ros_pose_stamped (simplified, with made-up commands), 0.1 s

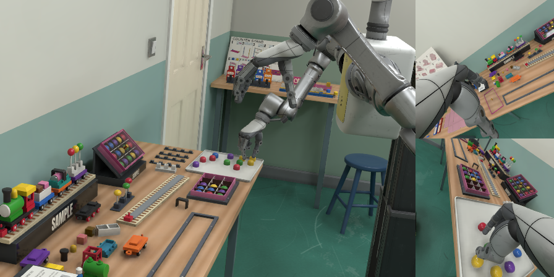R 410 -439 54, 0 0 -100, 72 69 0, 18, tips 15 27 134, 16 75 136, 7 47 80, -11 43 71. L 349 540 506, 0 0 -100, -100 0 0, 104, tips 9 10 133, 25 -112 135, 6 -113 135, -11 -113 131. Base. Camera 324 1904 802, 11 -95 -28, -99 -13 8
right_pose: {position: {x: 0.4098, y: -0.4390, z: 0.0542}, orientation: {x: -0.393, y: -0.920, z: -0.002, w: 0.001}}
right_gripper: {position: 0.0181}
right_thumb: {thumb_x: 0.0147, thumb_y: 0.0266, thumb_z: 0.1338}
right_index: {index_x: 0.0161, index_y: 0.0750, index_z: 0.1357}
right_middle: {middle_x: 0.0066, middle_y: 0.0468, middle_z: 0.0797}
right_ring: {ring_x: -0.0107, ring_y: 0.0434, ring_z: 0.0710}
left_pose: {position: {x: 0.3494, y: 0.5399, z: 0.5061}, orientation: {x: 0.707, y: -0.707, z: 0.000, w: 0.001}}
left_gripper: {position: 0.1037}
left_thumb: {thumb_x: 0.0088, thumb_y: 0.0099, thumb_z: 0.1331}
left_index: {index_x: 0.0249, index_y: -0.1125, index_z: 0.1348}
left_middle: {middle_x: 0.0065, middle_y: -0.1126, middle_z: 0.1353}
left_ring: {ring_x: -0.0114, ring_y: -0.1133, ring_z: 0.1313}
base: {forward: 0.0000, left: 0.0000, turn_left: 0.000}

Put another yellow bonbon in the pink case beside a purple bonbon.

right_pose: {position: {x: 0.4022, y: -0.4706, z: 0.0525}, orientation: {x: -0.392, y: -0.920, z: 0.000, w: 0.001}}
right_thumb: {thumb_x: 0.0150, thumb_y: 0.0267, thumb_z: 0.1338}
right_index: {index_x: 0.0159, index_y: 0.0745, index_z: 0.1356}
right_middle: {middle_x: 0.0065, middle_y: 0.0470, middle_z: 0.0800}
right_ring: {ring_x: -0.0107, ring_y: 0.0434, ring_z: 0.0705}
left_pose: {position: {x: 0.3493, y: 0.5396, z: 0.5062}, orientation: {x: 0.707, y: -0.707, z: 0.000, w: 0.001}}
base: {forward: 0.0000, left: 0.0001, turn_left: 0.000}
